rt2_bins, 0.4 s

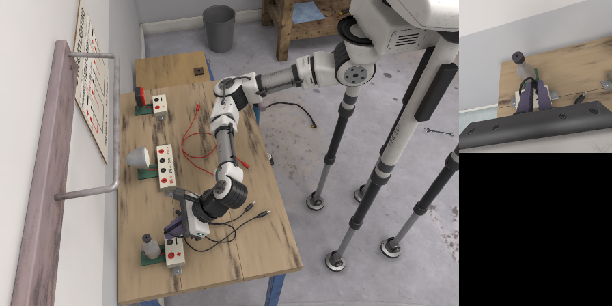R 815 291 83, 76 0 -66, 0 -100 0, 10. Camera 717 757 992, -9 -61 -79, -98 18 -2

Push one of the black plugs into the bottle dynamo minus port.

0 128 128 112 128 128 128 254
